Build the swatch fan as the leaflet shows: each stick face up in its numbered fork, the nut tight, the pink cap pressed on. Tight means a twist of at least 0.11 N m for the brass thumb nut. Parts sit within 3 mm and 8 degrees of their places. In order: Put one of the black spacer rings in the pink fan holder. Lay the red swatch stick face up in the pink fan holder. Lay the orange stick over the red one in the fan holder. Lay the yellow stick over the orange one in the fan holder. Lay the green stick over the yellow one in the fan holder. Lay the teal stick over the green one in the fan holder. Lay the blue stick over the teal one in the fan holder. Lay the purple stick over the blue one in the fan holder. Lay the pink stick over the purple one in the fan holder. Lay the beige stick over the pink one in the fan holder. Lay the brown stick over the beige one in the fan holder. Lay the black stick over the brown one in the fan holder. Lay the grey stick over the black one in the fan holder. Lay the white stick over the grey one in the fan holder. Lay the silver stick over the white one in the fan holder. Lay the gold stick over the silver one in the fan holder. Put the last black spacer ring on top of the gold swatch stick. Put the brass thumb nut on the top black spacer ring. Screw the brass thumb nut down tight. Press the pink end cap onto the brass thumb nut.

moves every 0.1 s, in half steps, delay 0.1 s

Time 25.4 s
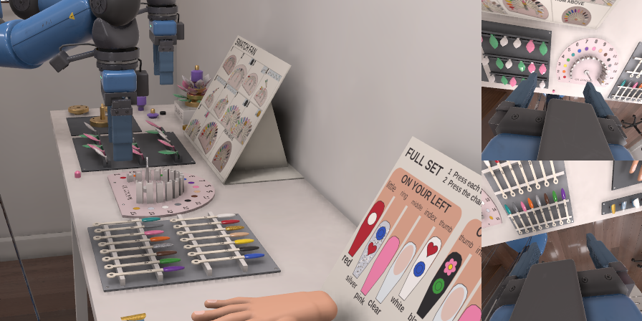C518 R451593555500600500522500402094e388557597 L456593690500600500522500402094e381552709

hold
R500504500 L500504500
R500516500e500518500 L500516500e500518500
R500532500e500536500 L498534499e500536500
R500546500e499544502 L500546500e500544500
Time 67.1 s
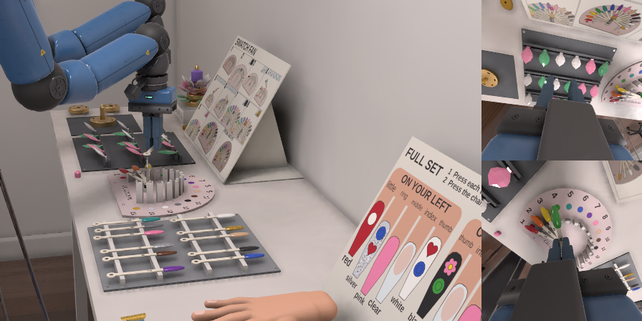C518 R452627668500600500598500482007e409577601 L445617740501600500527499404031e384580693

hold
R500504500
R500508500
R500518500
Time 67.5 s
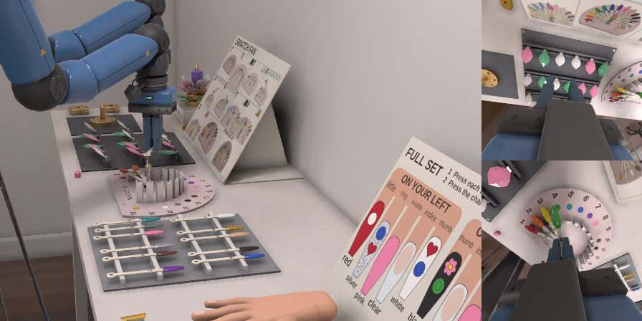C518 R453628668500600500598500482007e409577601 L445617740501600500527499404031e384580693

R500528500
R500534500
R500536500
R500534500
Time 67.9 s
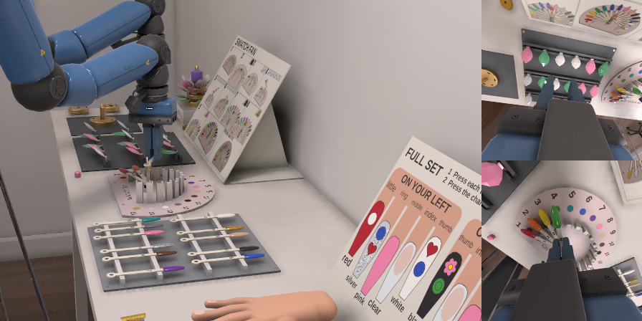C518 R453635668500600500598500482007e409577601 L445617740501600500527499404031e384580693

R500532500
R500526500
R500518500500500500513
R500510500
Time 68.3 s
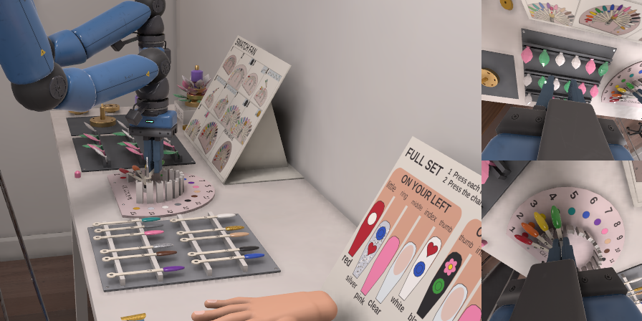C518 R453641668500600500598500482007e409577601 L445617740501600500527499404031e384580693

hold
hold
hold
R498500499
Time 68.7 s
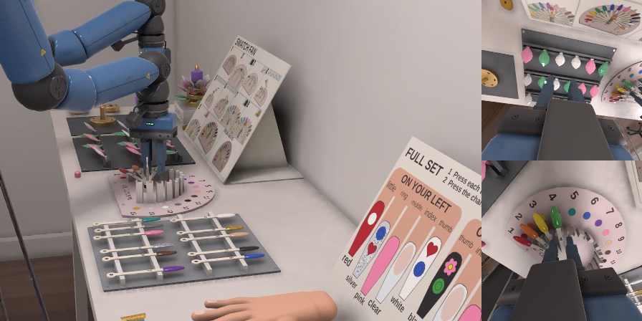C518 R453641668500600500598500482020e409577601 L445617740501600500527499404031e384580693

hold
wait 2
R500486500
R500468500
R500446500
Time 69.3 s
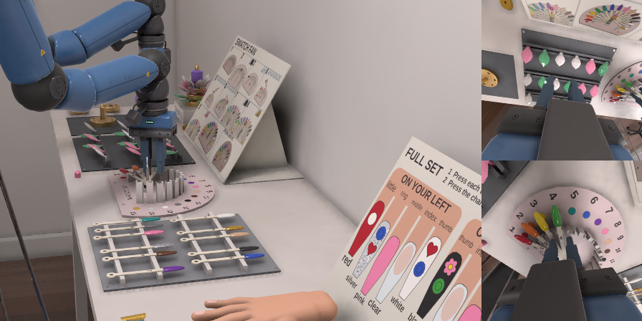C518 R453638668500600500598500482020e409577601 L445617740501600500527499404031e384580693

R498432496500502500500
R498440480500508500500
R495460461500520500500
R491482427500536500500
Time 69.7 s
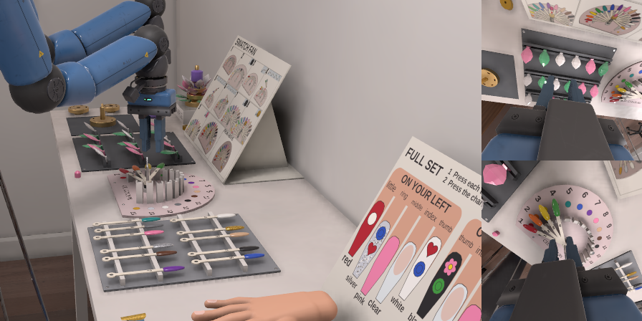C518 R452626664500600500597500474020e408578598 L445617740501600499527499404031e384580693

R486496398500550500500
R483502380499560502500
R482502371499564502500
R482506371500564500500
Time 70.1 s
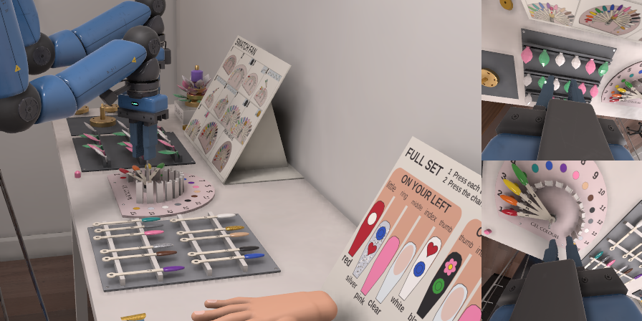C518 R449625639500600500577500437020e398583580 L445617740501600499527499404031e384580693

R482512374498564499500
R483528380497560500500
R484544388499556502500
R488548409500546500500
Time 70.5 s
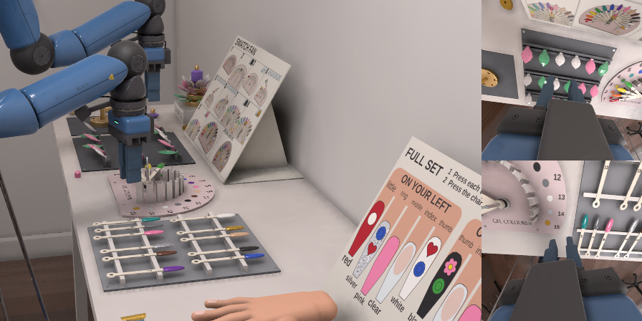C518 R446631613500600501542501409020e382584566 L445617740501600499527499404031e384580693

R491544437498532499500
R494530465497518500500
R498516486
R501506496498502499500
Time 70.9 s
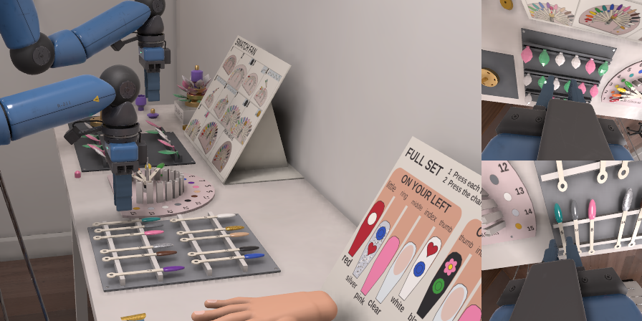C518 R444637604500600500527500404020e376583563 L445617740501600500527499404031e384580693

hold
hold
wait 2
R500514500
R498528499
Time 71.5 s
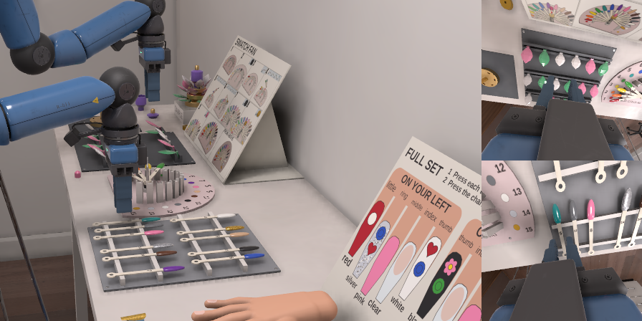C518 R444638604500600500527500404020e376583563 L445617740501600500527499404031e384580693

R498530499
R500526500500500500480
R500516500
R500506500
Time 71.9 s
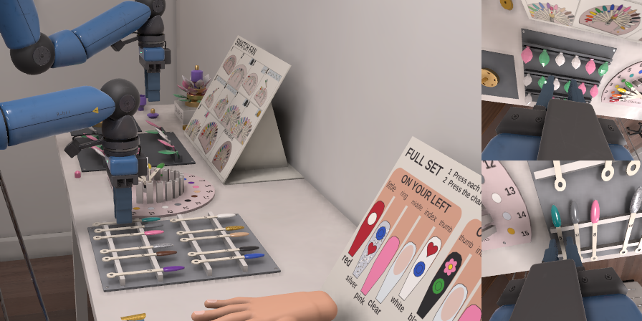C518 R444644604500600499527499404020e376583563 L445617740501600500527499404031e384580693

hold
hold
hold
hold
R500486500
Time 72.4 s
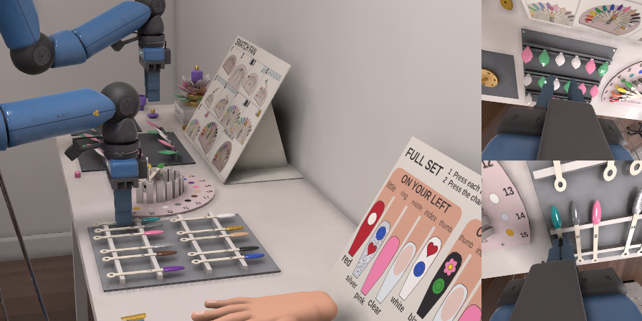C518 R444644604500600500527499404007e376583563 L445617740501600500527499404031e384580693

R500468500
R500444503500498500500
R501426508500496500500
R507426533500488500500
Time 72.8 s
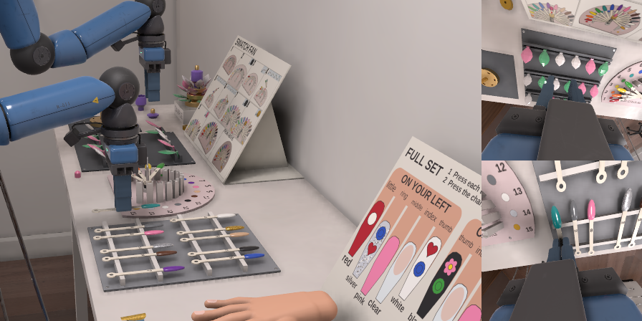C518 R445633605501600500528500404007e377583563 L445617740501600500527499404031e384580693

R512440563499476502500
R518464593499464502500
R522486614502456501500
R525496624502454501500
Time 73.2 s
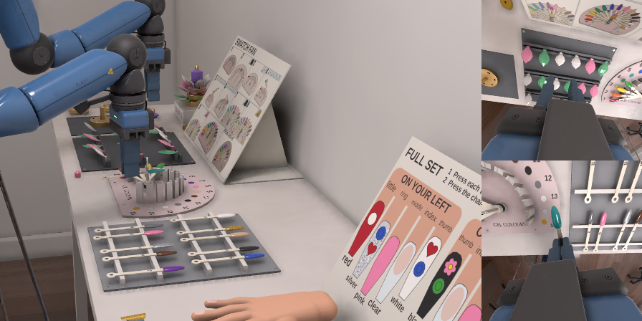C518 R448624623500600499551499414007e390584572 L445617740501600500527500404031e384580693

R525498627502452501500
R525498627503452500500
R523500623503454500500
R521506613503458500500
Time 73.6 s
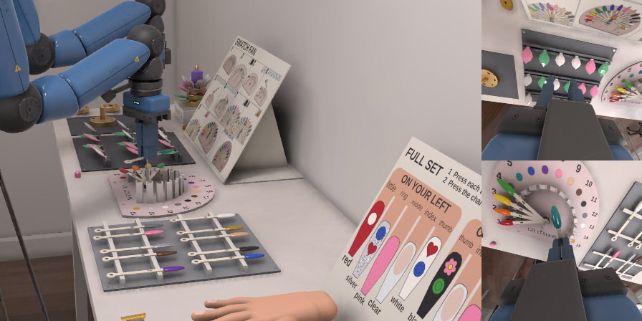C518 R453624651500600499578500437007e404581590 L445617740501600500527499404031e384580693

R519508596503464500500
R514508567500474500500
R509508540500484500500
R504506518503492500500
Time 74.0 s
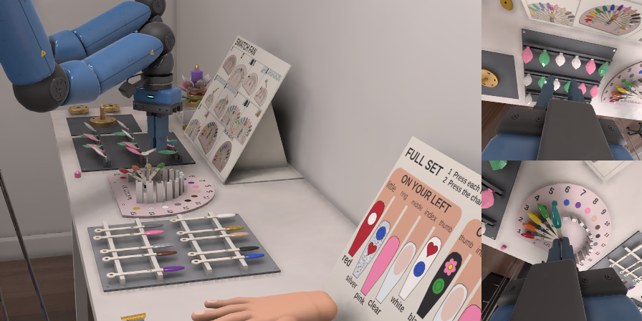C518 R456626666500600499589500454007e411576601 L445617740501600500527499404031e384580693

hold
hold
hold
hold
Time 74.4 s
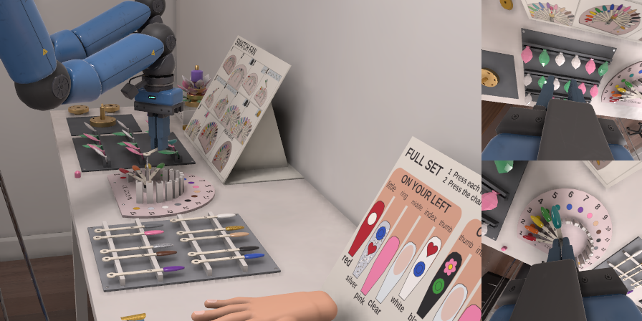C518 R456627667500600500590500455007e411577601 L445617740501600500527499404031e384580693

hold
R500502500
R500508500
R500518500
R500528500
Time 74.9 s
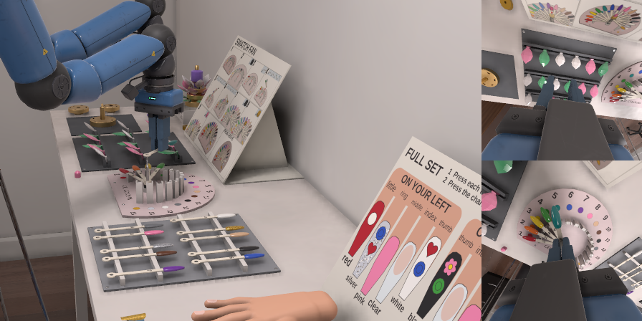C518 R456628667500600500589500455007e411577601 L445617740501600500527499404031e384580693

R498534499
R498536499
R500536500
R500532500
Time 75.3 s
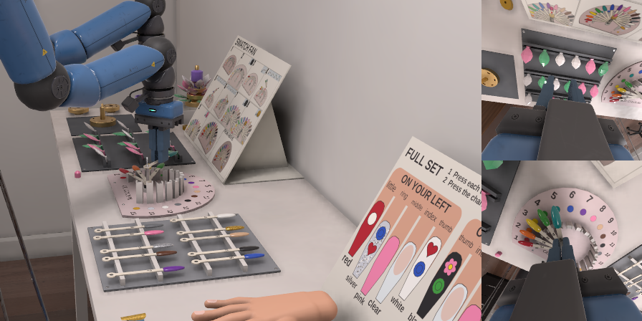C518 R456636667500600500589500455007e411577601 L445617740501600500527499404031e384580693

R500524500
R500516500500500500513
R500508500
hold
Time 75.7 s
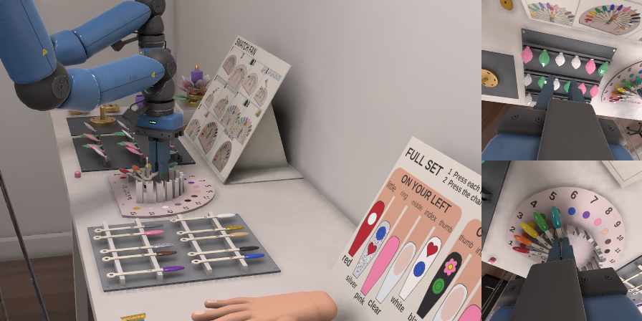C518 R456641667500600500589500455007e411577601 L445617740501600500527499404031e384580693

hold
hold
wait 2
R500486500
R500470500
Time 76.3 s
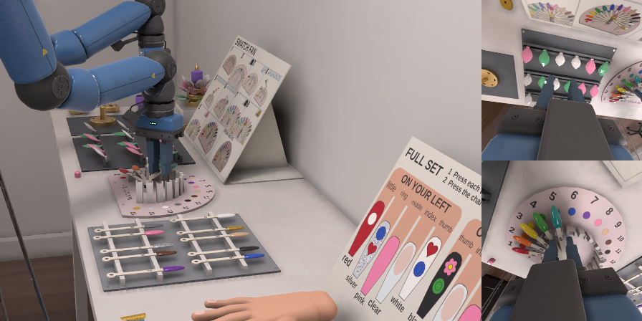C518 R456640667500600500589500455020e411577601 L445617740501600500527499404031e384580693

R500446500
R500432497
R505442484500504500500
R513464461500510500500
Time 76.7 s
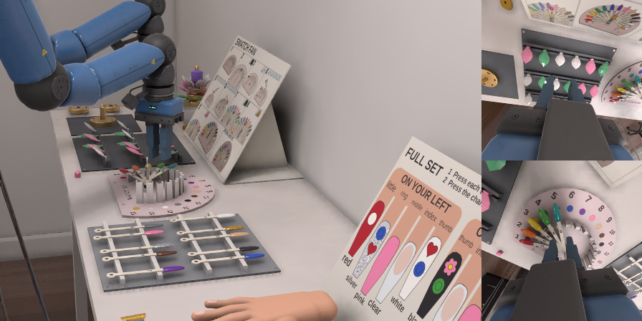C518 R456628666500600500589500455020e411577600 L445617740501600500527499404031e384580693

R524484430500516500500
R536496403499522502500
R541500387499526502500
R541500380498528499500
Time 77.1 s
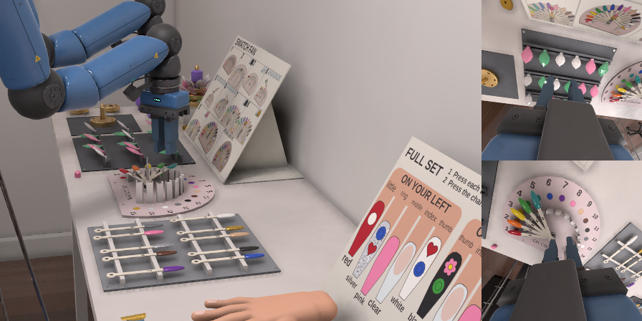C518 R462625650500600501582501443020e408580590 L445617740501600499527499404031e384580693

R541500380498528499500
R543500381498528499500
R544500379498528499500
R544500379498528499500
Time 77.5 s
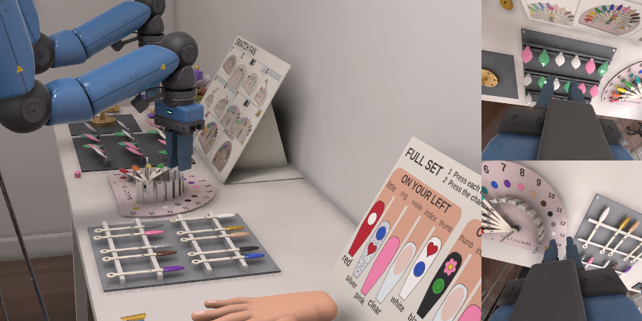C518 R472625623500600501568500427020e405582580 L445617740501600499527499404031e384580693

R544500379498528499500
R543502381497528500500
R544502379497528500500
R544504379498526499500
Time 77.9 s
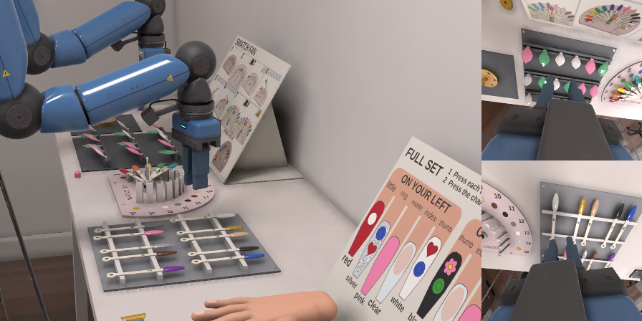C518 R481625597500600500551500414020e406583575 L445617740501600500527499404031e384580693

R543518381498526499500
R541534387498526499500
R536544406498522499500
R527544430498516499500
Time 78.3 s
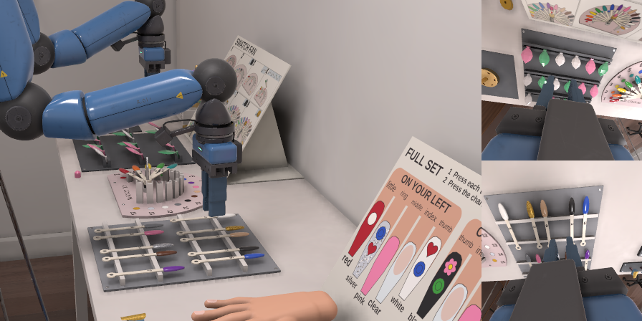C518 R490631572500600500533500406020e412582571 L445617740501600500527499404031e384580693

R517534455498510499500
R509522479498506499500
R502512494
hold
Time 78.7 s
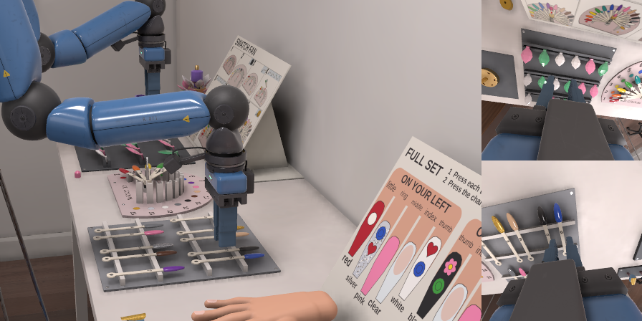C518 R493637564500600500527500404020e413581570 L445617740501600500527499404031e384580693

R500500500
hold
hold
R500514500
R500528500
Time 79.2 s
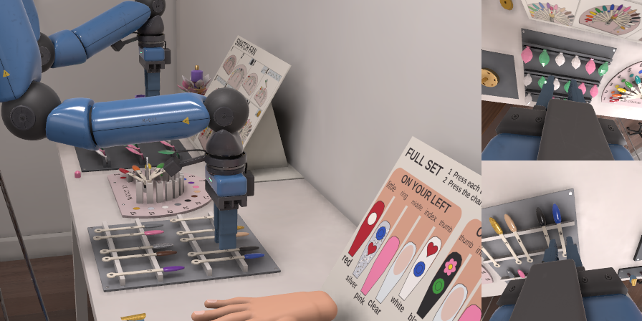C518 R493638564501600500527500404020e413581570 L445617740501600500527499404031e384580693

R500530500
R498526499500500500480
R498516499
R500506500
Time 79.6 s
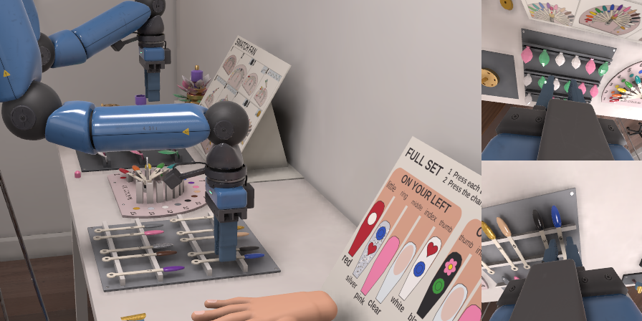C518 R493644563500600500527500404020e414581570 L445617740501600500527499404031e384580693

hold
hold
hold
hold
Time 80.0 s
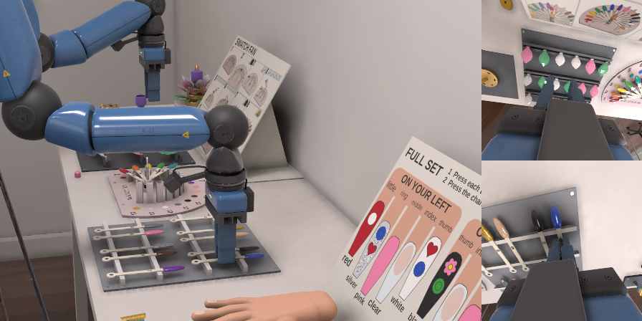C518 R493645564500600500527500404007e414581570 L445617740501600500527499404031e384580693

hold
hold
R500486500
R499468502
R499442502
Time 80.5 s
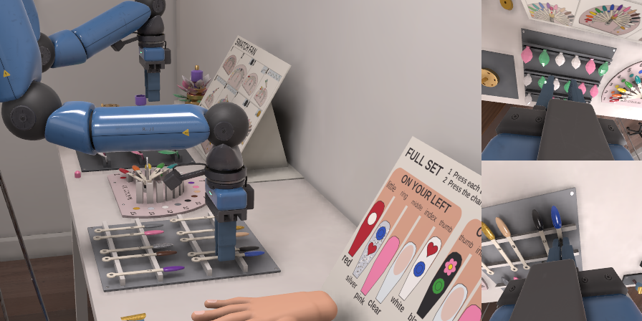C518 R493641564501600500527500404007e413581570 L445617740501600500527499404031e384580693

R497424508500498500500
R490426533500494500500
R480442561500490503500
R469466591500486503500
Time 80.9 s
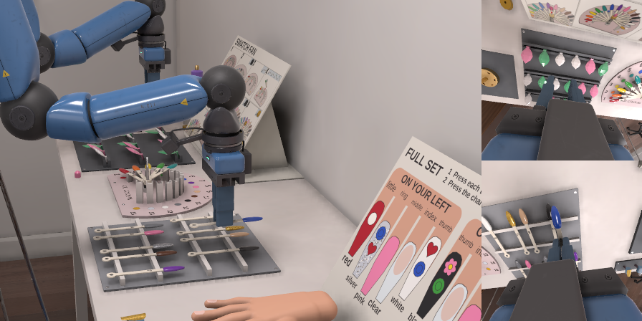C518 R491626571500600500531499405007e412581571 L445617740501600500527499404031e384580693

R463486611500482500500
R459498620500482500500
R458500622502482501500
R459500620502480501500
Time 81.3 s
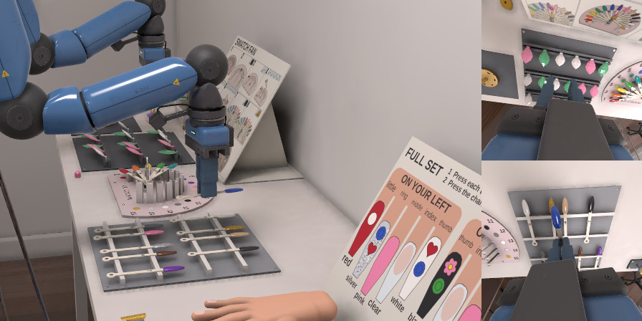C518 R482624596500600499543499410007e407582576 L445617740501600500527499404031e384580693

R460500621502480501500
R460500621502482501500
R459502623503482500500
R459502623503480500500
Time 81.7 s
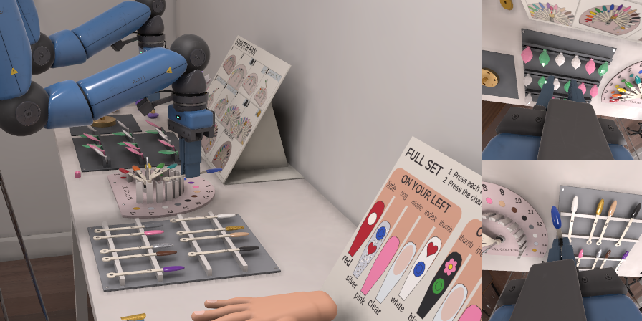C518 R473625622501600499556499417007e406582582 L445617740501600500527500404031e384580693

R459500623502480501500
R460500621502482501500
R460500621502482501500
R463504611502482501500
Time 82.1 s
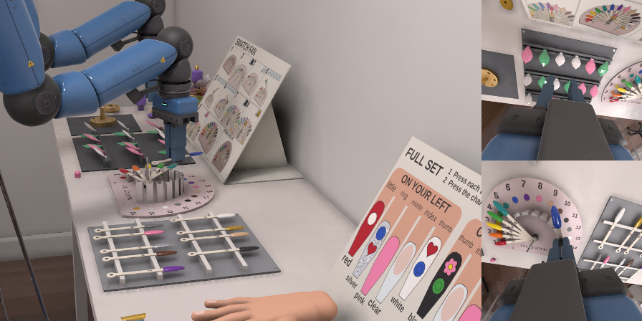C518 R464625648500600499567499426007e410580592 L445617740501600500527499404031e384580693

R469508598503484500500
R478510570503490500500
R487508543500494500500
R492504519500496500500
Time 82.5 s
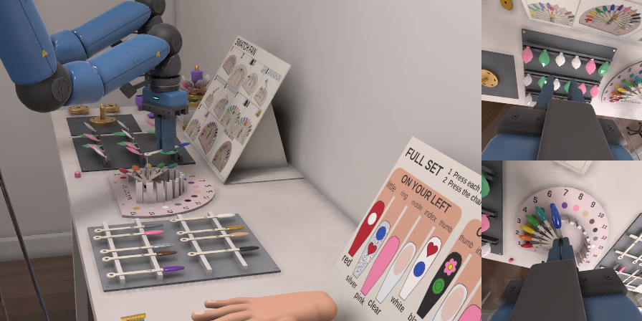C518 R459627664500600499573499432007e412577601 L445617740501600500527499404031e384580693

hold
R500500500
hold
hold
R500504500
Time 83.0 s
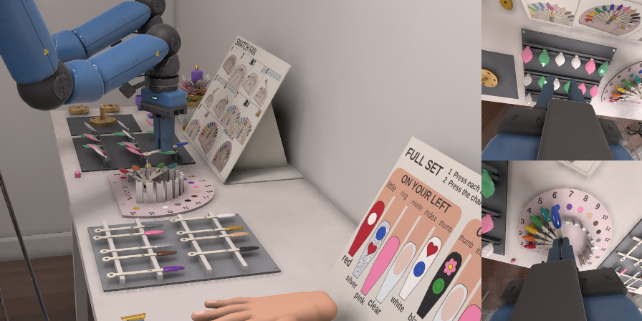C518 R459627665500600500574500432007e412576601 L445617740501600500527499404031e384580693

R500508500
R500518500
R498528499
R498534499
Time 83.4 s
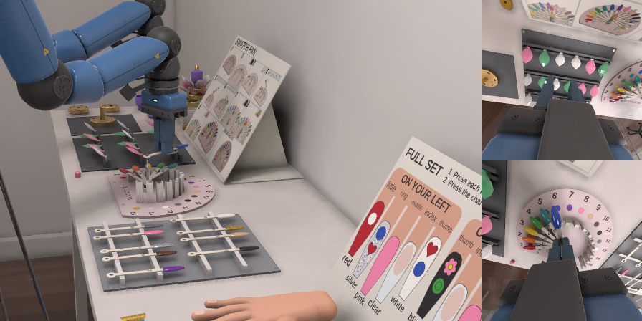C518 R459630665500600499574499432007e412576601 L445617740501600500527499404031e384580693

R500536500
R500534500
R500530500
R500522500
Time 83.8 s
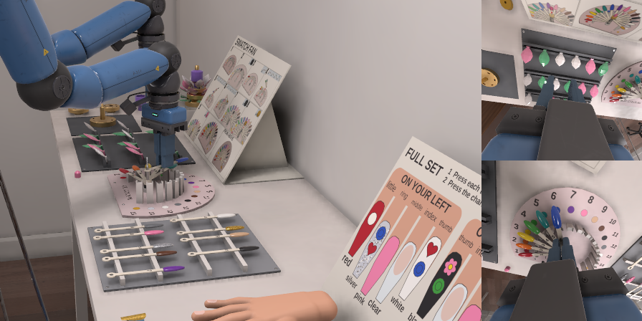C518 R459638665500600499574499432007e412577601 L445617740501600500527499404031e384580693

R500514500500500500513
hold
hold
hold
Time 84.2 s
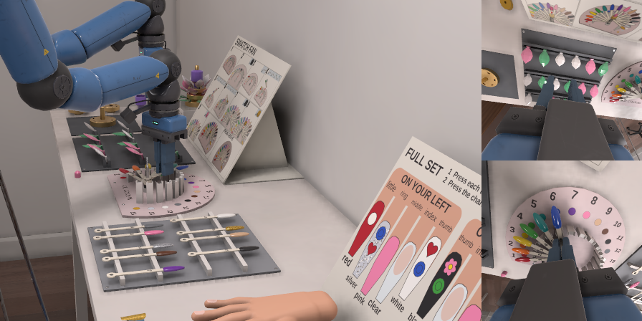C518 R459640665500600499574499432007e412576601 L445617740501600500527499404031e384580693

hold
hold
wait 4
R500500497
hold
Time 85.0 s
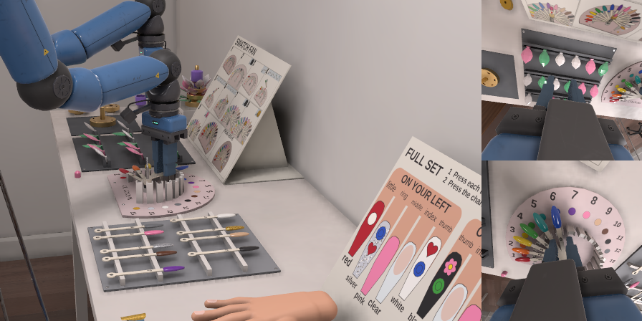C518 R459640665500600499574499432020e412577601 L445617740501600500527499404031e384580693

hold
hold
R500484500
R500468500
R500448500
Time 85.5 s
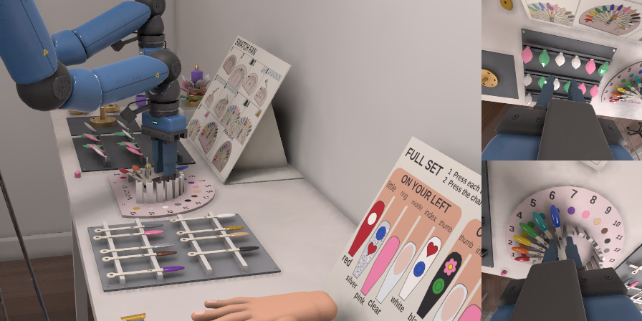C518 R459638665500600500574500432020e411577601 L445617740501600500527499404031e384580693

R500434497
R501444483500502500500
R500466462500506500500
R500486426500510500500
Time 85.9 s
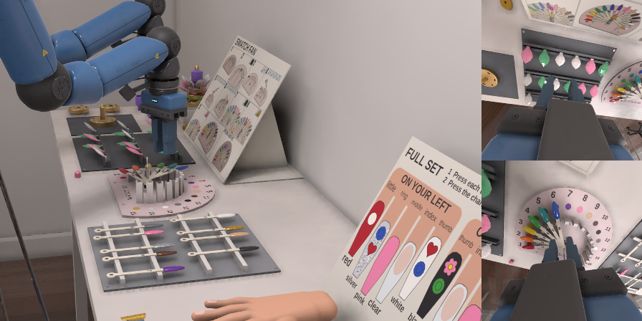C518 R459626662500600500573500432020e410578598 L445617740501600499527499404031e384580693

R499496395500514500500
R498500379500516500500
R501502373500518500500
R500502370499518502500
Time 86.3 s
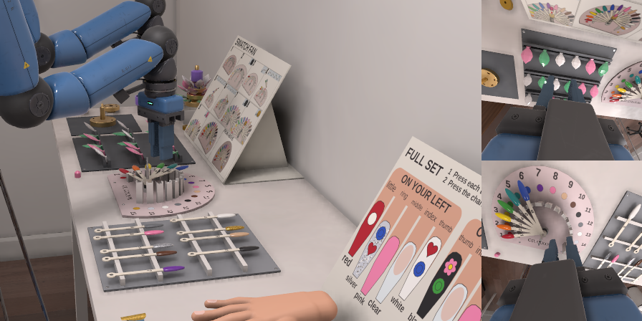C518 R459625639501600501565500424020e402583582 L445617740501600499527499404031e384580693

R499502372499518502500
R501500373498518499500
R499500372498518499500
R500502370497518500500
